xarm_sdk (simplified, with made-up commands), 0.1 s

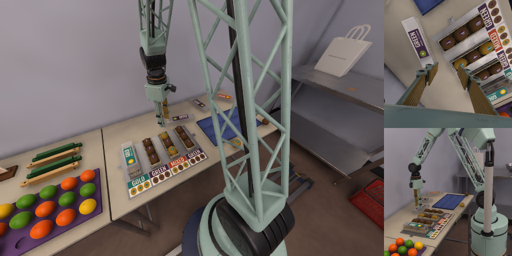R 626 30 977, -1 2 -100, -76 65 2, 68. Base. Head -30 46. Camera 50 170 1493, 60 -35 -72, -50 -87 0
arm.set_servo_cartesian([626.0, 29.8, 977.1, 178.9, 0.8, -130.3])
arm.set_gripper_position(329)
base.move(0.0, 0.0, 0.0)
head.move(-29.9, 46.0)

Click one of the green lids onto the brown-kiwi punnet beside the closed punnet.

arm.set_servo_cartesian([645.2, -15.0, 975.3, 179.9, 0.1, -120.8])
